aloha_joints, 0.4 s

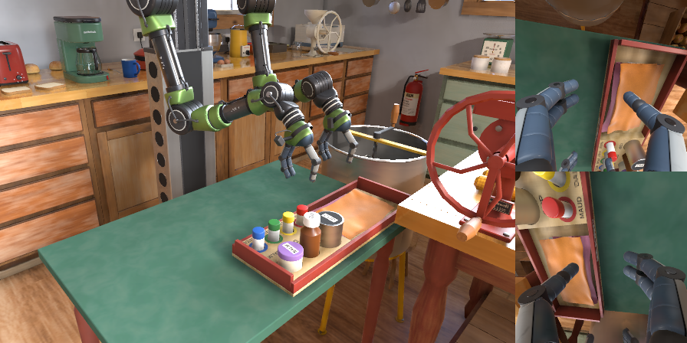R joints -17 10 105 -15 -68 -163, 597 -96 124, 16 -1 -99, -99 1 -16, 64, tips 0 -41 146, 12 40 147, -12 40 147. L joints -18 12 104 -16 -70 -161, 599 86 128, 14 0 -99, 99 2 14, 64, tips 0 41 145, 12 -40 147, -12 -40 147. Torso joints 601. Base. Camera 1215 -900 582, -64 65 -41, 71 71 2
[-0.321, 0.204, 1.823, -0.272, -1.227, -2.813, 0.51, 0.000, 0.041, 0.145, 0.012, -0.040, 0.147, -0.012, -0.040, 0.147, -0.303, 0.178, 1.839, -0.261, -1.192, -2.842, 0.51, 0.000, -0.041, 0.146, 0.012, 0.040, 0.147, -0.012, 0.040, 0.147, 0.601, 0.000, 0.000, 0.000]

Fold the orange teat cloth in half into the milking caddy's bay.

[-0.345, 0.138, 2.058, -0.270, -1.423, -2.841, 0.96, 0.000, 0.071, 0.146, 0.012, -0.070, 0.147, -0.012, -0.069, 0.147, -0.326, 0.116, 2.070, -0.254, -1.392, -2.868, 0.97, 0.000, -0.071, 0.146, 0.012, 0.069, 0.147, -0.012, 0.069, 0.147, 0.601, 0.000, 0.000, 0.000]
